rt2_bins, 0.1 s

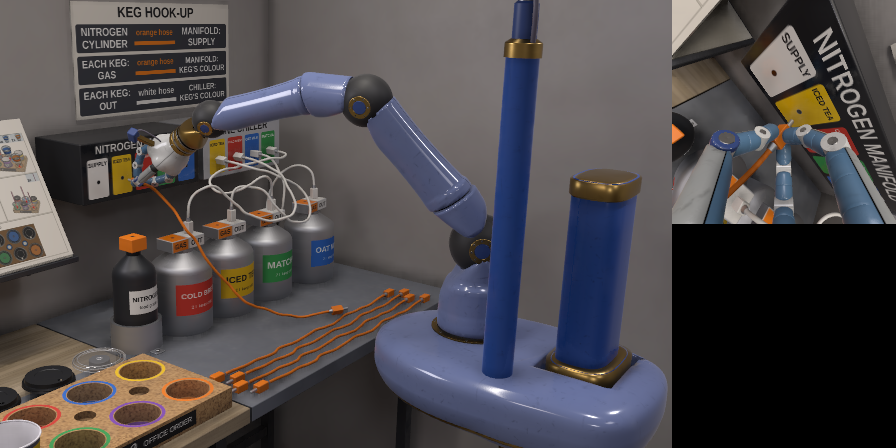R 766 200 338, 82 4 -58, 29 -89 35, 9, tips 0 -15 145, 6 3 142, -13 7 146. Base. Camera -568 1346 702, 56 -79 -26, -81 -58 2

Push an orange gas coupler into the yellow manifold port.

0 128 128 128 128 128 128 255 128 128 128 128 128 128 128 128 128 128 128 128
